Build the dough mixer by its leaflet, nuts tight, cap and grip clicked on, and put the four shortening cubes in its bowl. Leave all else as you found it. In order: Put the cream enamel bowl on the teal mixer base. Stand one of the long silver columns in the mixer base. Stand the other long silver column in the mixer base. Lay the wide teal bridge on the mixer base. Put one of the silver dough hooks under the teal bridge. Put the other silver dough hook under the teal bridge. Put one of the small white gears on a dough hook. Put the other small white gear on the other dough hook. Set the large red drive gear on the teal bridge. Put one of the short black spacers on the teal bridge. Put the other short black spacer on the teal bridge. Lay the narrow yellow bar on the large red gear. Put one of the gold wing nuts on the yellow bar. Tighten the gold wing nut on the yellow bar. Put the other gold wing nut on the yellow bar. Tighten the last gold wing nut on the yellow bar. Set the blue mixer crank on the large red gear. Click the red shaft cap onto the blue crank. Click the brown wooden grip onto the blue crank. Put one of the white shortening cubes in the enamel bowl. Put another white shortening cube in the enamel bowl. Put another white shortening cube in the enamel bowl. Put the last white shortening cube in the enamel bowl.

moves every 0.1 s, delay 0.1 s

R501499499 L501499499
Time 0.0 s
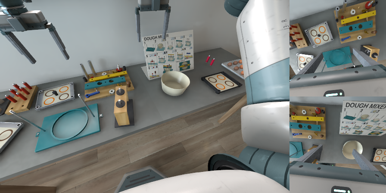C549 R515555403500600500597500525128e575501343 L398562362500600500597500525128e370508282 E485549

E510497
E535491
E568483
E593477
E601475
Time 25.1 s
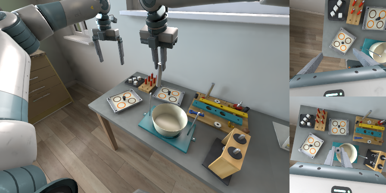C541 R521556364518595526584500445023e580488299 L456565404500600500596500472128e404514338 E516541

R489503492
R496501496
hold
hold
hold
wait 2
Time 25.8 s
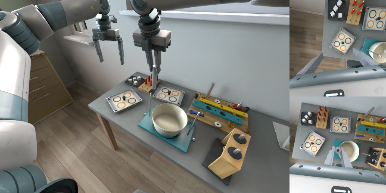C541 R517557362517595526584500445023e578488299 L456565404500600500596500472128e404514338 E516541

R498501497
R495504495
R491509494
R490512493
R492511494499500500500
R495509496
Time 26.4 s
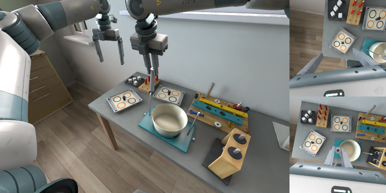C541 R514561361518595526584500445023e576489301 L456565404500600500596500472128e404514338 E516541

hold
hold
hold
R501499498
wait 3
R501499499
R501501499
R501503499
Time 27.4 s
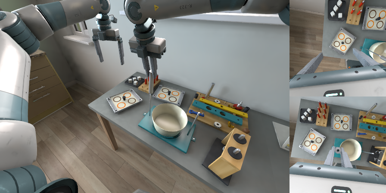C541 R514562361517595525583499445023e576490301 L456565404500600500596500472128e404514338 E516541

R501504499
R501505498
R501505498
R501505498
R501505499
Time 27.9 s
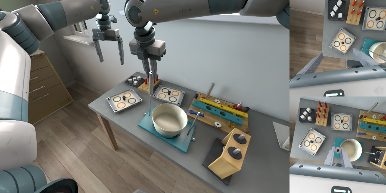C541 R514565361517595525584499445023e576491302 L456565404500600500596500472128e404514338 E516541

R501505499
R501505498
R500505498
R500504498
hold
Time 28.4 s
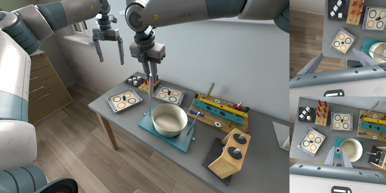C541 R514567361518595525583499445023e576492303 L456565404500600500596500472128e404514338 E516541

hold
hold
hold
R501505499
R501512499
R501525499e499511507
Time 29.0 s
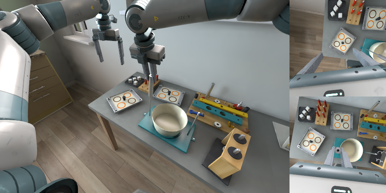C541 R514569361517595525583499445023e576493303 L456565404500600500596500472128e404514338 E516541

R501535498
R501544498
R501547498
R501550498
R501549498
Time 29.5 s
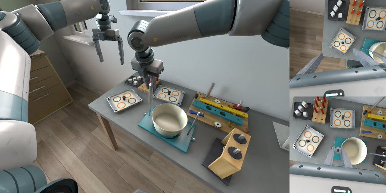C541 R514585361518595525583499445023e576500308 L456565404500600500596500472128e404514338 E516541

R500549498e495526514
R500548499e494525513
R500543499
R501537499
R501526499
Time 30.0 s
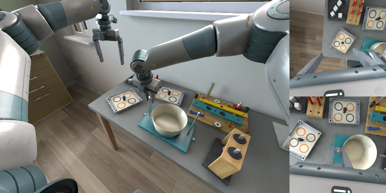C541 R514606361518595525584499445023e575510313 L456565404500600500596500472128e404514338 E516541

R501517499
R501508499
hold
hold
hold
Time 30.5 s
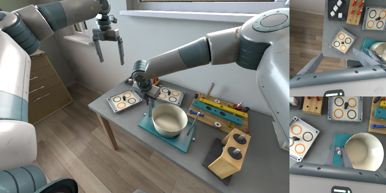C541 R514612361517595525583499445023e574513314 L456565404500600500596500472128e404514338 E516541

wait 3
R501500499
hold
hold
R501500499500500500513
hold
hold
R500499499
hold
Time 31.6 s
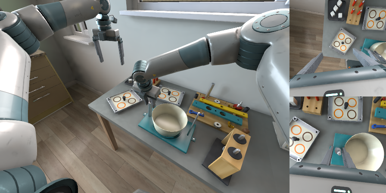C541 R514612361517595525583499445036e574513314 L456565404500600500596500472128e404514338 E516541

hold
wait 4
R501492499
R501484499
R502471500
R504461502501500500500
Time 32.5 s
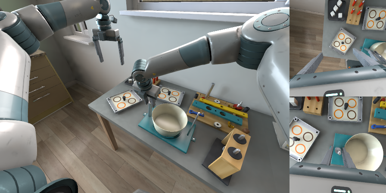C541 R514609361517595525583499445036e575511313 L456565404500600500596500472128e404514338 E516541

R512456511
R522457523502500499500
R534464535
R542471543502500499500e518499496
R549479547e520504498
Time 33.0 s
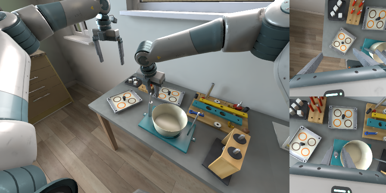C541 R521593370518595527584500445036e581506310 L456565404500600500596500472128e404514338 E516541

R552484548502500499500
R556487546503500499500
R558490543503500498500
R562492538
R565493531502500498500
